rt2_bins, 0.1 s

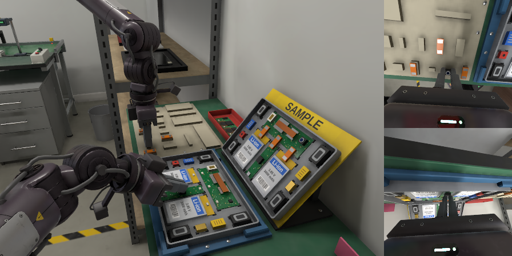R 452 57 23, 77 25 -59, -30 95 1, 2. L 412 282 13, 0 0 -100, 0 -100 0, 13. Base. Camera 358 -368 399, 24 85 -47, 96 -28 0

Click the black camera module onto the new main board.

0 128 128 128 128 128 128 241 128 127 133 128 128 128 255 128 128 128
